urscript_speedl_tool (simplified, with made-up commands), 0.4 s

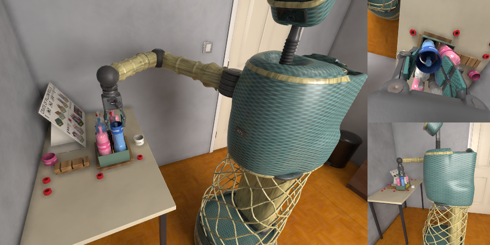R -304 506 770, 0 100 0, -91 0 -41, 55. Base. Camera 737, 3 54 84, 100 -5 0

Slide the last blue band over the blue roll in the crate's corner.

speedl(in_tool([0.001, 0.001, 0.138, 0.00, 0.00, 0.00]), a=5)
rq_move(143)
set_base([0.000, 0.000, 0.000])
